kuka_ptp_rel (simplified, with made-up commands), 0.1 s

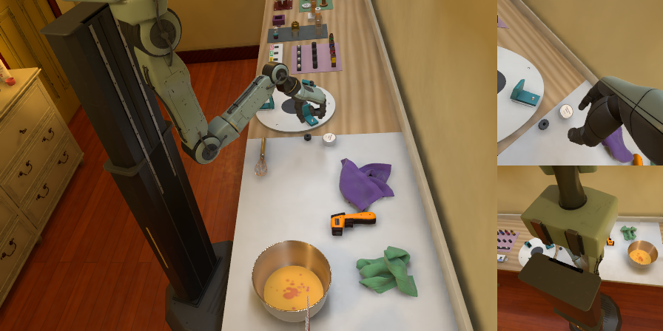R joints -61 0 113 -17 -80 27, 351 403 138, 0 0 -100, 85 53 0, 30, tips 19 23 149, 20 90 150, 8 53 90, -13 48 80. Torso joints 834. Base. Camera 691 -737 1074, -35 62 -70, 92 37 -14

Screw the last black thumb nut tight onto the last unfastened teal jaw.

SET_base({forward 4.8, left 0.1, turn_left 1.55})
